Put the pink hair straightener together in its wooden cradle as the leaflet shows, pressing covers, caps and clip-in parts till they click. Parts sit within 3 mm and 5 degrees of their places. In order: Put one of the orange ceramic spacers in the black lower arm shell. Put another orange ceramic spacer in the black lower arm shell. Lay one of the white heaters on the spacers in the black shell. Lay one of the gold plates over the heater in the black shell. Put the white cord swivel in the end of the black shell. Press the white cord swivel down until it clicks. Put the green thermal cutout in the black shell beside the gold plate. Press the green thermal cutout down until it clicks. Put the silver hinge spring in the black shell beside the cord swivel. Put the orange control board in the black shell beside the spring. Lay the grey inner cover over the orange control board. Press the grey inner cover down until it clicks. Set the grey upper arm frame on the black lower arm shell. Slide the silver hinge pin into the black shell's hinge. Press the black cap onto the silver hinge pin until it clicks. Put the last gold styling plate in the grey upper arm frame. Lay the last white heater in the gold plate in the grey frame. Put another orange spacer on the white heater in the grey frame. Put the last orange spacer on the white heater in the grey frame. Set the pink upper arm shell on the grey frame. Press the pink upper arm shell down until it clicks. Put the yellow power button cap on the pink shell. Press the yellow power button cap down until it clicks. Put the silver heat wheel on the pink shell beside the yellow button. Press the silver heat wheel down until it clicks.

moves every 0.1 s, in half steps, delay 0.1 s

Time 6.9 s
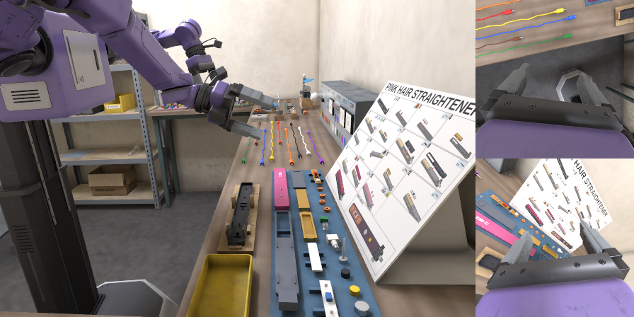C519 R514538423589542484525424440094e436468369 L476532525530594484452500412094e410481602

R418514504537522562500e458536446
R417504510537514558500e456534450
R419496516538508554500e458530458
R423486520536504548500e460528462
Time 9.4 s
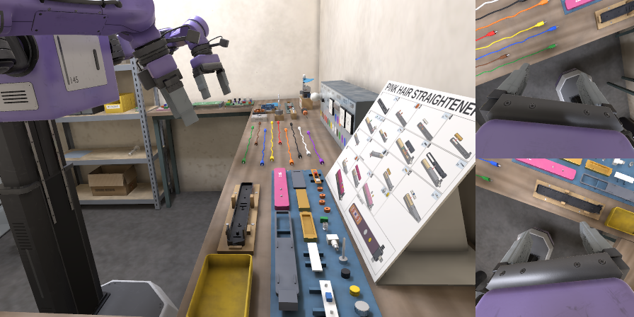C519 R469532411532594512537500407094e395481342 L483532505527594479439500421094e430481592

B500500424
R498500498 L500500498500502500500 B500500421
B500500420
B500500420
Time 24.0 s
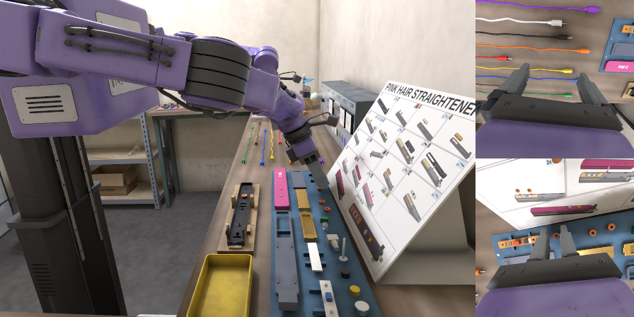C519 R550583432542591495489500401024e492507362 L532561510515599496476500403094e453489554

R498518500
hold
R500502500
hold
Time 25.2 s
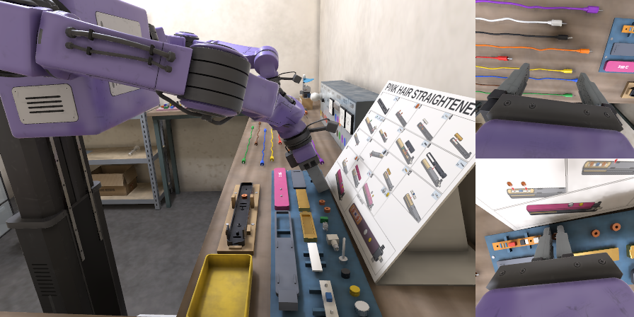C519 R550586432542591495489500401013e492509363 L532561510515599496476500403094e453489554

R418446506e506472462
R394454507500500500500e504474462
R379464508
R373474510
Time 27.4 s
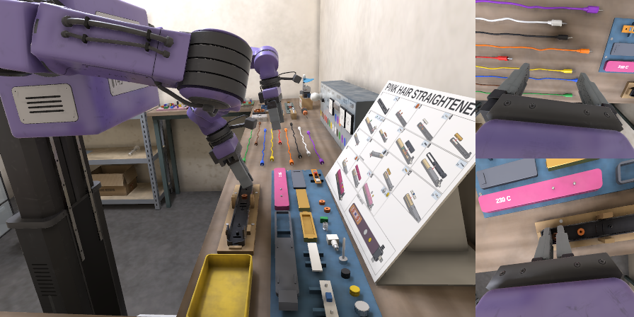C519 R502582435542591495489500401013e493506359 L532561510515599496476500403094e453489554

R500514498
hold
hold
hold
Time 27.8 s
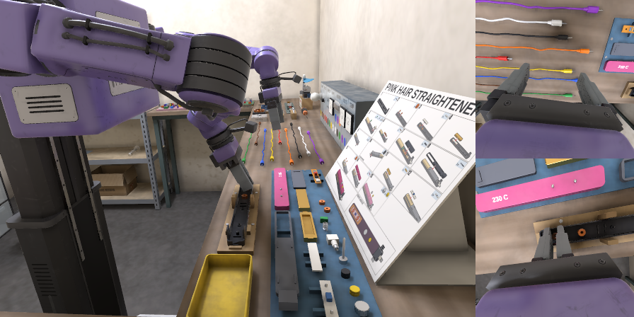C519 R502584435542590496489500401013e492507359 L532561510515599496476500403094e453489554

R500502500500500502510
R500502500500500502505
hold
hold
hold
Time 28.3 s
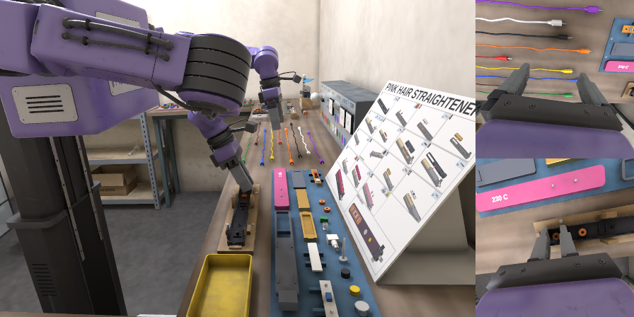C519 R502584435542591496489500401023e492507359 L532561510515599496476500403094e453489554

hold
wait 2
R500498498500498500500
R500482498498490502500
R502466494496478504500
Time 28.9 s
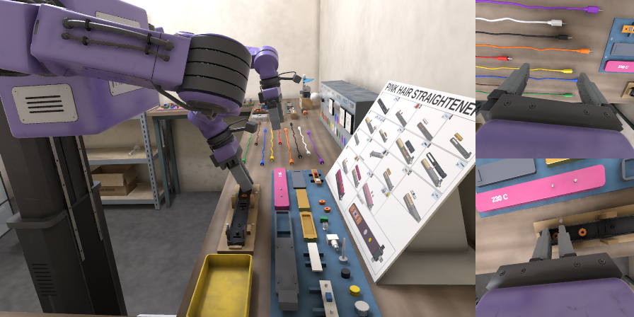C519 R502584435542591496490500401018e492507359 L532561510515599496476500403094e453489554

R507458484494468508500
R511462470494460510500
R516470453491454512500
R521474437491452512512
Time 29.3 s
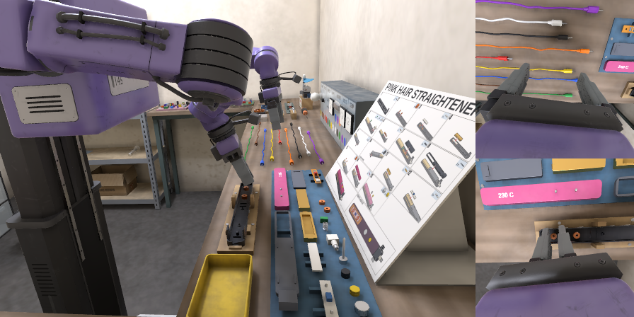C519 R503578433539592499505497400018e493502354 L532561510515599496476500403094e453489554

R526478423489452512500
R530480413489452512500
R535484403489452512500
R539488396491452514500
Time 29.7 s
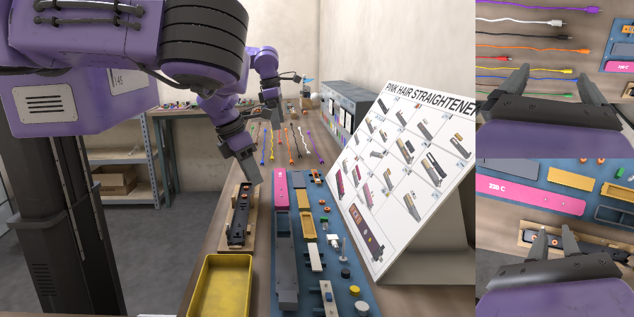C519 R507574422532594504532493406030e491496340 L532561510515599496476500403094e453489554

R539492388491452514500
R541492384491452512500
R542494382489452512500
R542498382489452512500
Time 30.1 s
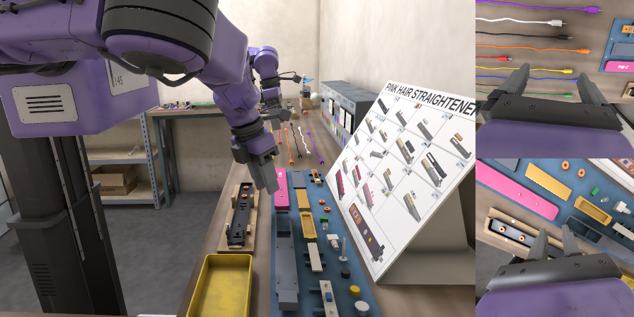C519 R514573404524597507557492418030e484491323 L532561510515599496476500403094e453489554

R541502384489452512500e451484440
R539504388489452512500
R537508394489452512500
R535510400489450512500
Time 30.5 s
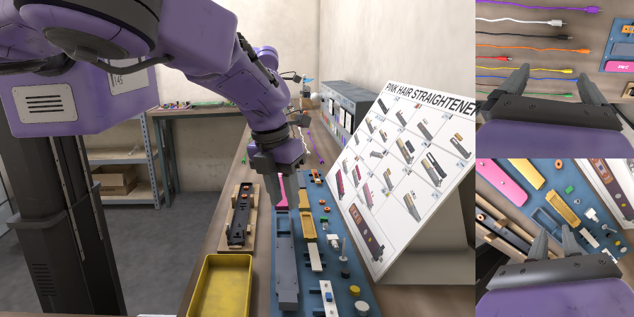C519 R520573385516599507577492437030e475487312 L532561510515599496476500403094e453489554

R530514409491450512500
R526516419491452512500
R521520433489452512500
R516522449489452512500
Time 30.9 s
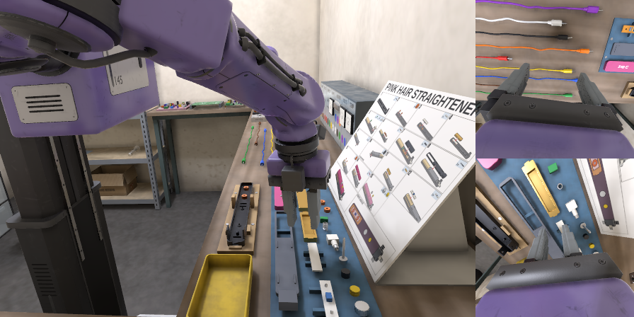C519 R526575370508600505592495461030e472486308 L532561510515599496476500403094e453489554

R510530466492458510500
R505532480494466508500
R500526490
R500514496498490502500
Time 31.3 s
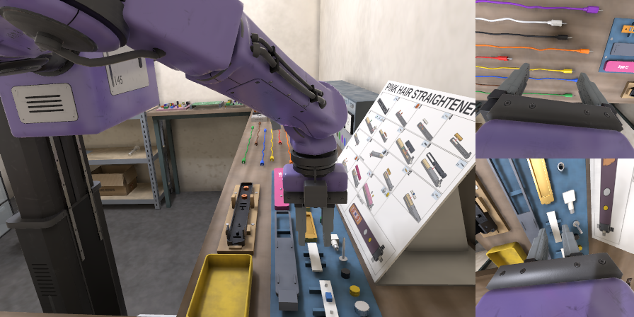C519 R528579363501600501599499485030e473486310 L532561510515599496476500403094e453489554

hold
hold
hold
R498504500498500500500
R498510500
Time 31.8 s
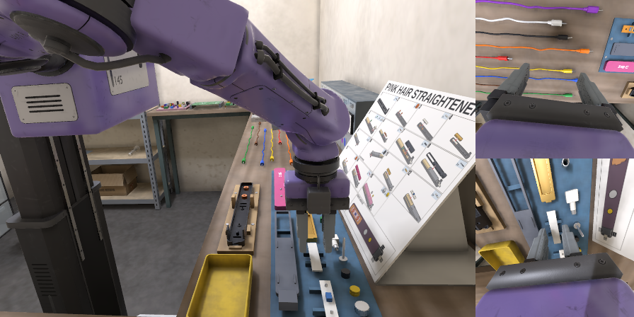C519 R528581362500600500599500489030e474486311 L532561510515599496476500403094e453489554

R498520500
R500526500
R500522500
R500514500
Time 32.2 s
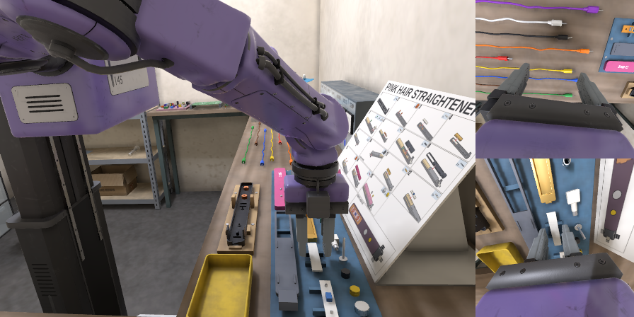C519 R528583362500600500599500489030e475487311 L532561510515599496476500403094e453489554

hold
hold
hold
R500500500500500500470
hold
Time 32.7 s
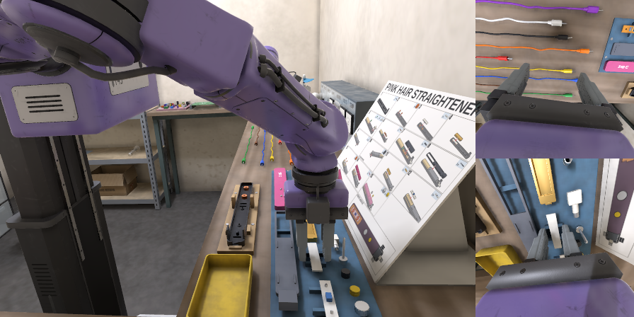C519 R528585362500600499599500489030e475488312 L532561510515599496476500403094e453489554

hold
hold
hold
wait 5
R493466514
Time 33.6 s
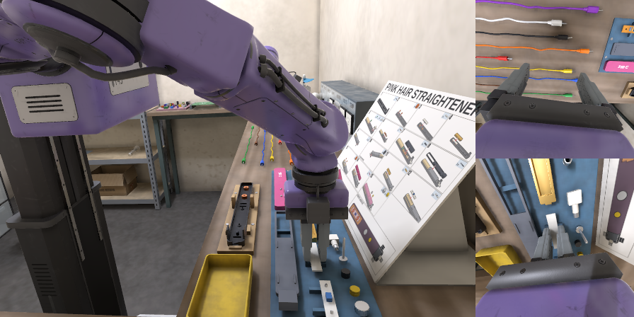C519 R528585362500600500599500489015e475488312 L532561510515599496476500403094e453489554

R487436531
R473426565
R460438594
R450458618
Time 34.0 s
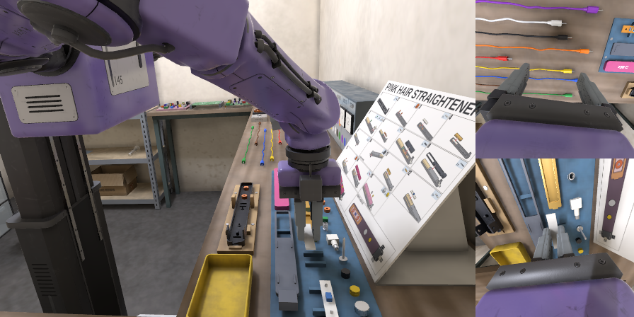C519 R525577368500600500599499489015e475484312 L532561510515599496476500403094e453489554

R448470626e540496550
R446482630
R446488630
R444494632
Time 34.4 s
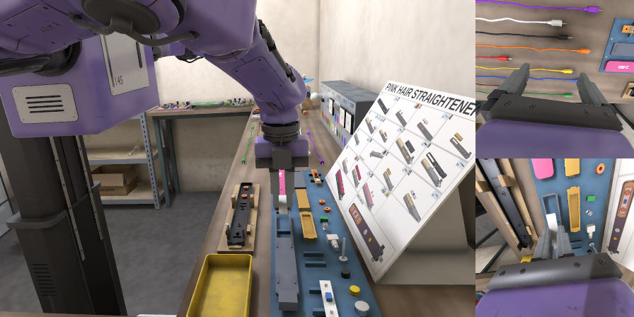C519 R517572389500600499599500489015e481482319 L532561510515599496476500403094e453489554

R444498632
R444502634
R446508632
R448516626
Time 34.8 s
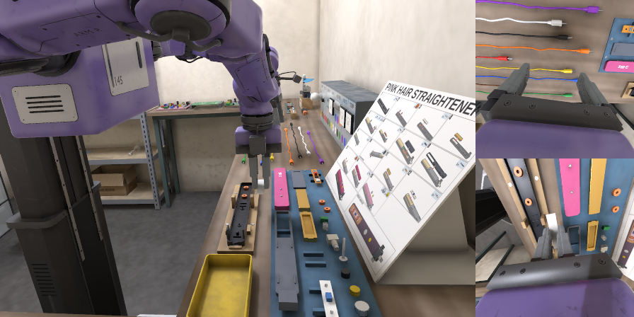C519 R506572413500600499599500489015e491484338 L532561510515599496476500403094e453489554

R453528612
R464540582
R478546549
R489536522502500500500
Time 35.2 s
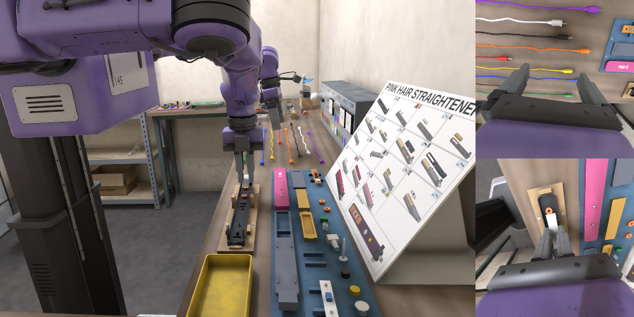C519 R500576428500600499599500489015e494488349 L532561510515599496476500403094e453489554

R496522506
hold
hold
hold
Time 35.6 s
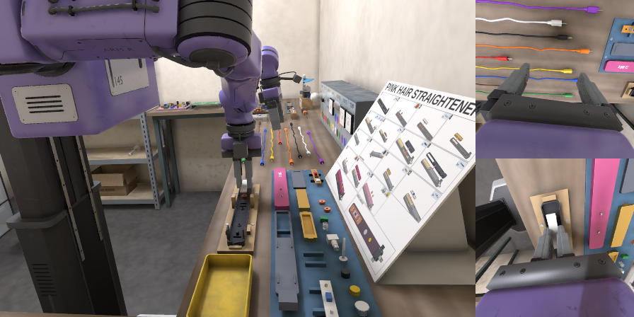C519 R499580429500600500599500489015e494491352 L532561510515599496476500403094e453489554

hold
R500502498
R502504498
R502508498500498500500
R502512500
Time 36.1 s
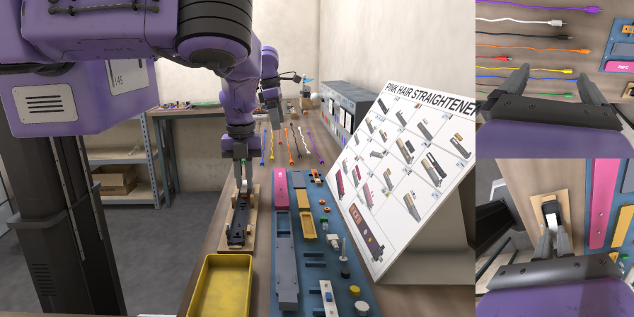C519 R500580429500600500599500489015e494492352 L532561510515599496476500403094e453489554

R500514500
R500514500
R500510500
hold
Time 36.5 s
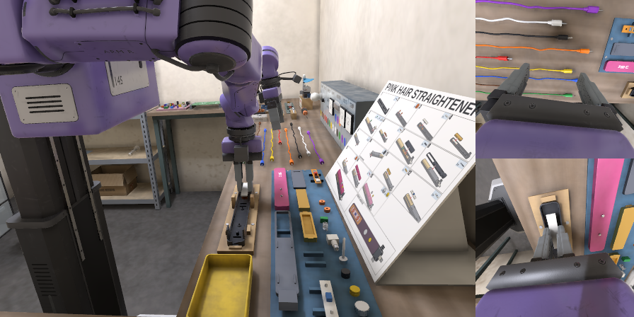C519 R500582429500600499600500490015e494493353 L532561510515599496476500403094e453489554

hold
R500502500500500500510
R500502500500500500505
R502498500
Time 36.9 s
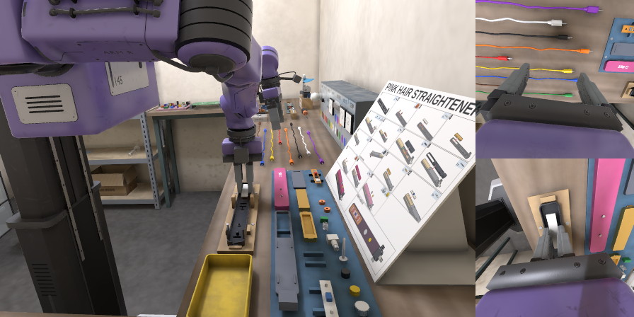C519 R500583429500600500600500490025e494493353 L532561510515599496476500403094e453489554

R512472497
R531446489500500500515
R563440479
R592458468
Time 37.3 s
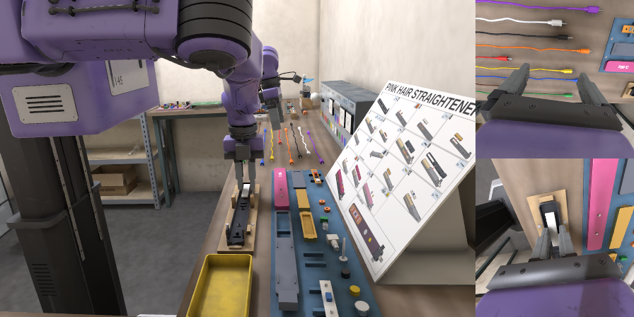C519 R502579429500600500600500490032e494491352 L532561510515599496476500403094e453489554

R614480463
R622496462
R620510462500502500500
R608522465
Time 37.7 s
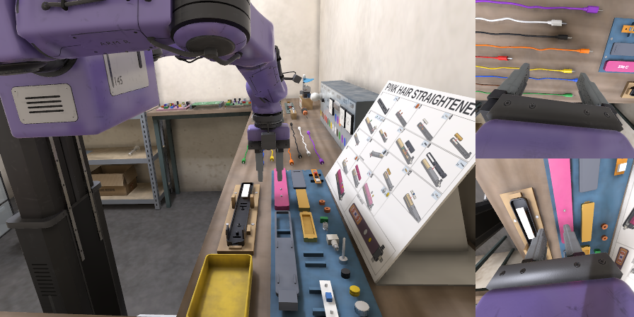C519 R518574423500600500600500490035e494488349 L532561510515599496476500403094e453489554

R579532472
R551538482
R524530491
hold
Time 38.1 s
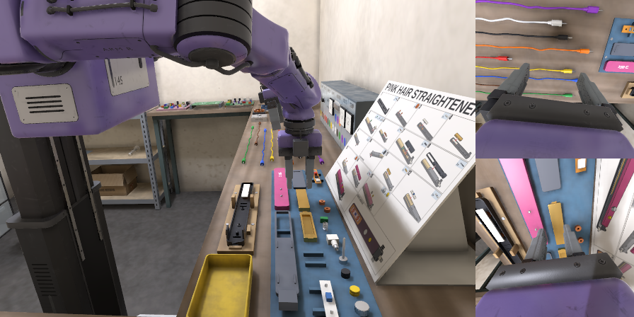C519 R533579419499600500599501490035e494492352 L532561510515599496476500403094e453489554

hold
R500502500
hold
hold
R498508498
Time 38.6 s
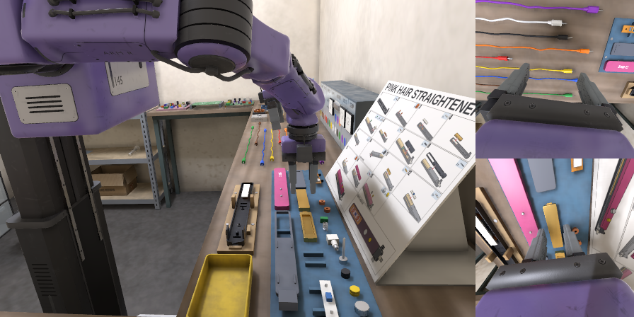C519 R534581418500600500599500490035e494493352 L532561510515599496476500403094e453489554

R496514498
R496526496
R498530498502500498500
R500526498
